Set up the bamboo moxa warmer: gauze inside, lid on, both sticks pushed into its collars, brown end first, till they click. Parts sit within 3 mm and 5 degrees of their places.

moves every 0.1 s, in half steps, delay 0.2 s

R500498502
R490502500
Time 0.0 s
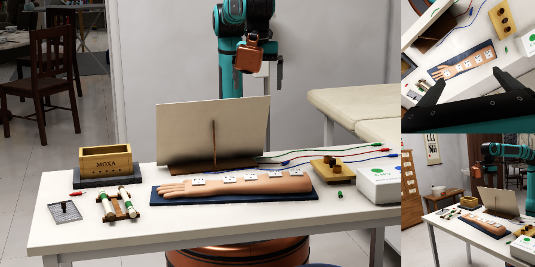C517 R537599673500600500598500479110

R474508495500498500500
R442522488500492500500
R409536480500484500460
R377550471500472500460
R353560466500462500460
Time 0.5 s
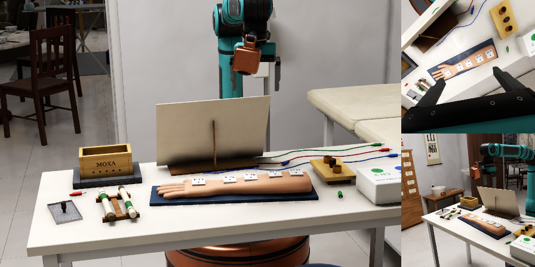C517 R535600673500600500598500480110

R339566462500456500466
R331568461500452500500
R329568461498450500500
R329570461498450502500
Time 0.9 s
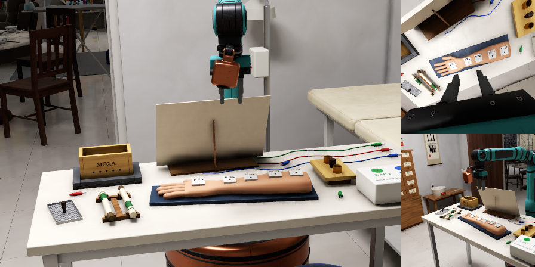C517 R515609667501600500600500496035

R329570461498450502500
R329570459500450502500
R329570459500458502500
R329572459500470502500
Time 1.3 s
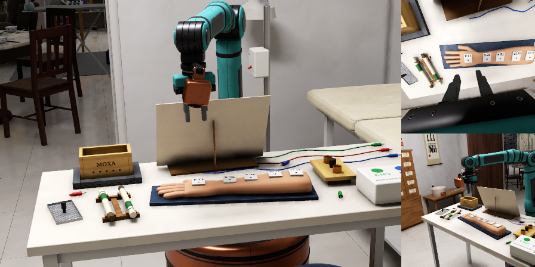C517 R490619661501600500598499522036

R329572459
R329570459500492502500
R329572459
R331572459
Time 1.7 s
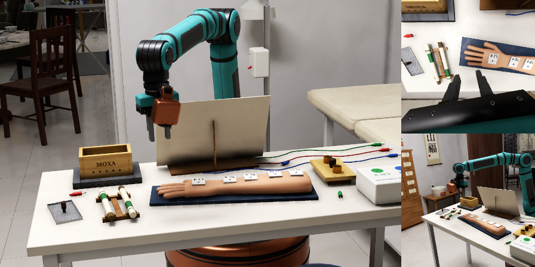C517 R465630655501600500592499539036

R331572459
R331572459
R333572460
R335574460
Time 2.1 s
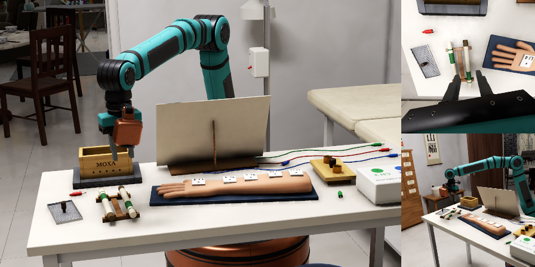C517 R439641648501600500591499541036

R347570462
R367564466
R399552475
R434542484
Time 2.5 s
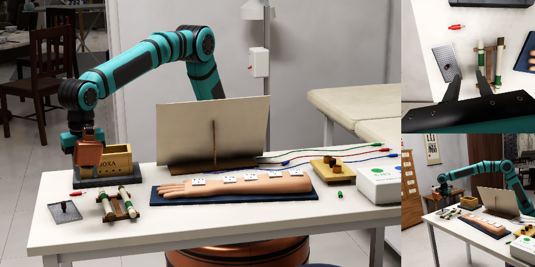C517 R414652642501600500591499541036

R466528493
R486516498
hold
hold
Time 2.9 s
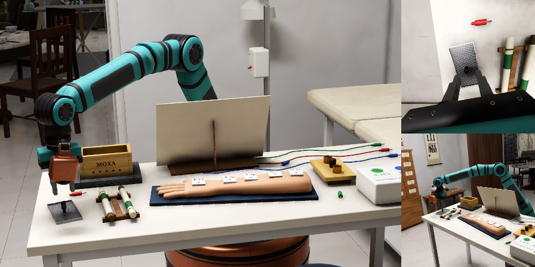C517 R401660639500600500591500541036

hold
hold
hold
hold
R504494502
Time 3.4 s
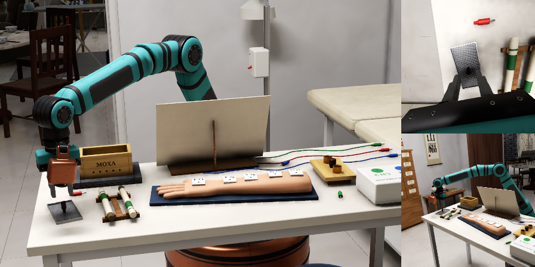C517 R400661639500600500591500541036

hold
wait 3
R502510500
R502524500498500500500
R502542500
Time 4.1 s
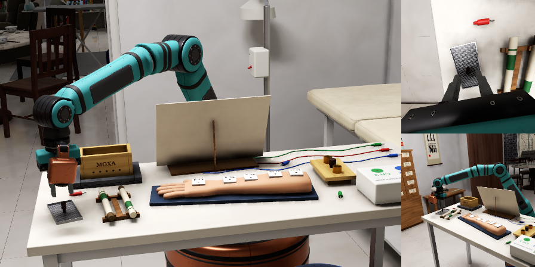C517 R400661639500600500591500541036

R502550500
R502548500
R502540500
R504526502
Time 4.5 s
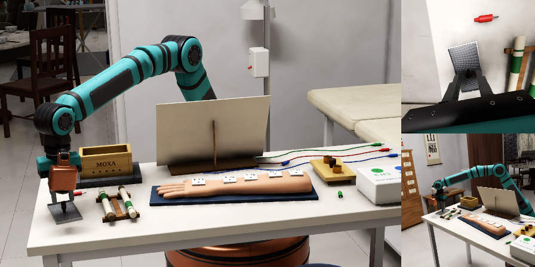C517 R400667638500600500591500541036

hold
hold
R502498502500498500464
hold
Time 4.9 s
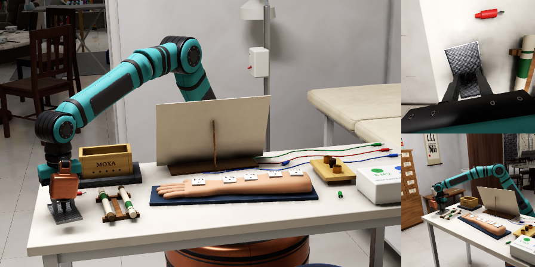C517 R400672638500600500591500541036

hold
R502496502500500500500
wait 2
R502478500
R502454504500498500500
